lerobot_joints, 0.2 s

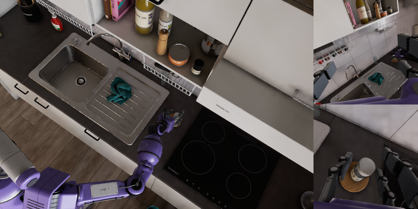R joints 55 58 -49 69 -148 33 35, 795 -398 102, 83 -10 -55, 3 -98 22, 60. L joints 6 78 86 135 -66 71 20, 275 269 654, 84 -54 -7, -55 -83 -9, 128. Torso joints 537. Camera 117 -558 1650, 39 17 -91, 55 -83 8
{"right_j1.pos": 55.4, "right_j2.pos": 57.7, "right_j3.pos": -48.5, "right_j4.pos": 69.0, "right_j5.pos": -147.7, "right_j6.pos": 33.5, "right_j7.pos": 35.2, "right_grip.pos": 47, "left_j1.pos": 6.0, "left_j2.pos": 78.2, "left_j3.pos": 85.6, "left_j4.pos": 135.0, "left_j5.pos": -65.9, "left_j6.pos": 70.8, "left_j7.pos": 20.3, "left_grip.pos": 100, "t1.pos": 537.3}

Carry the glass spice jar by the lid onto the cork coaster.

{"right_j1.pos": 54.5, "right_j2.pos": 58.9, "right_j3.pos": -47.9, "right_j4.pos": 71.6, "right_j5.pos": -148.3, "right_j6.pos": 34.7, "right_j7.pos": 36.2, "right_grip.pos": 70, "left_j1.pos": 6.0, "left_j2.pos": 78.2, "left_j3.pos": 85.7, "left_j4.pos": 135.1, "left_j5.pos": -65.8, "left_j6.pos": 70.9, "left_j7.pos": 20.3, "left_grip.pos": 100, "t1.pos": 537.3}
